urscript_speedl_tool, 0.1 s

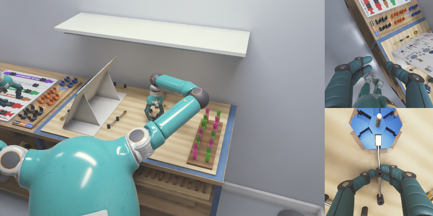R -51 942 1150, -9 99 -12, -97 -11 -20, 11, tips 0 -16 145, 12 11 146, -12 13 147. L -636 648 919, -8 91 40, 75 -20 62, 30, tips 0 24 146, 12 -23 147, -12 -23 147. Base. Camera 975, 0 60 80, 100 0 0

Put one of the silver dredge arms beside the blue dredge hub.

speedl(in_tool([0.000, 0.000, 0.000, 0.00, 0.00, 0.00]), a=5) # right
rq_move(213) # right
set_thumb([0.000, -0.018, 0.000]) # right
set_index([0.000, 0.046, -0.001]) # right
set_middle([0.000, 0.029, 0.000]) # right
speedl(in_tool([0.000, 0.000, 0.000, 0.00, 0.00, 0.00]), a=5) # left
rq_move(193) # left
set_thumb([0.000, 0.000, 0.000]) # left
set_index([0.000, 0.000, 0.000]) # left
set_middle([0.000, 0.000, 0.000]) # left
set_base([0.000, 0.000, 0.00])
